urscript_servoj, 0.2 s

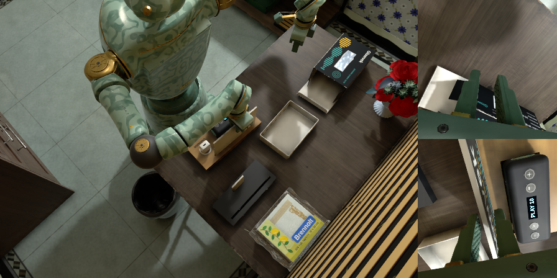R joints 111 17 -89 104 130 -111 33, 475 -18 882, 1 1 -100, -100 1 -1, 19. L joints 120 83 -92 130 140 -120 113, 401 360 903, 0 0 -100, -43 90 0, 20. Torso joints 178. Base. Camera 776 -329 1857, -31 20 -93, 67 74 -6
servoj([1.9447, 0.2969, -1.5549, 1.8099, 2.2746, -1.9297, 0.5829]) # right
rq_move(211) # right
servoj([2.0971, 1.4570, -1.6124, 2.2616, 2.4355, -2.0995, 1.9751]) # left
rq_move(209) # left
set_torso([0.178])
set_base([0.000, 0.000, 0.0000])

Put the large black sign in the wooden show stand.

servoj([2.0168, 0.2992, -1.5416, 1.7861, 2.3659, -1.9604, 0.5776]) # right
rq_move(173) # right
servoj([2.0983, 1.4582, -1.6118, 2.2633, 2.4369, -2.1007, 1.9763]) # left
set_base([0.000, 0.000, 0.0002])
